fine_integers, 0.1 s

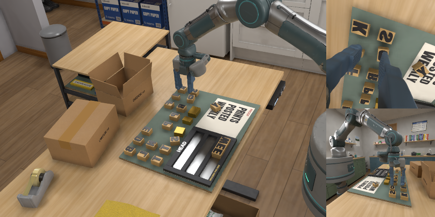R 617 -393 68, 0 1 -100, -95 30 0, 40. Base. Camera 362 856 982, 23 -75 -62, -97 -21 -10
61712,-39253,6841,-18591,25280,104,3971,0,0,0

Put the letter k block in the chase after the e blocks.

63786,-43146,6343,-18571,25281,-60,3971,9,-10,-1
